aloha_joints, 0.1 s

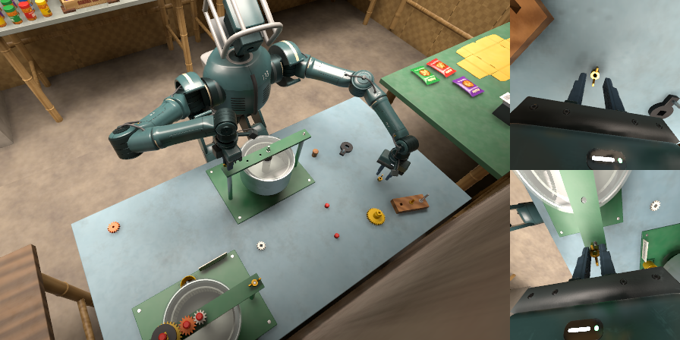R joints 116 59 -87 121 -65 104 -24, 346 -228 260, 0 0 -100, 100 -1 0, 17. L joints 93 38 -114 46 -72 76 -63, 599 394 43, 0 0 -100, -93 -37 0, 32. Torso joints 256. Base. Camera 839 -469 1061, -45 32 -84, 53 85 5
[1.630, 0.658, -1.997, 0.808, -1.262, 1.327, -1.094, 0.29, 2.019, 1.025, -1.526, 2.111, -1.141, 1.812, -0.419, 0.15, 0.256, 0.000, 0.000, 0.000]

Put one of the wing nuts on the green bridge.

[1.630, 0.657, -1.997, 0.807, -1.262, 1.327, -1.095, 0.29, 2.011, 1.029, -1.529, 2.118, -1.150, 1.804, -0.418, 0.00, 0.256, 0.000, 0.000, 0.000]
